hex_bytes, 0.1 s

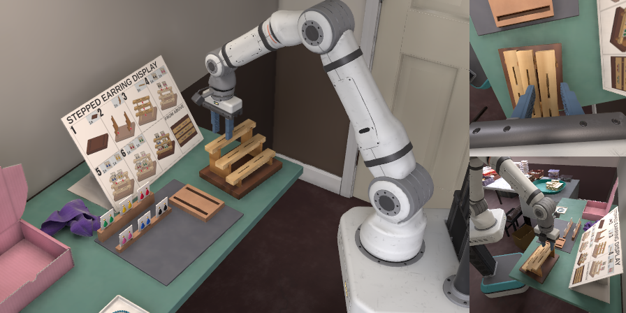R -40 959 1386, -1 100 -1, -74 0 67, 40. Base. Camera 1111, 0 60 80, 100 1 0

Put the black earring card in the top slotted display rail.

9167F87FD8097F77E4D02800800800
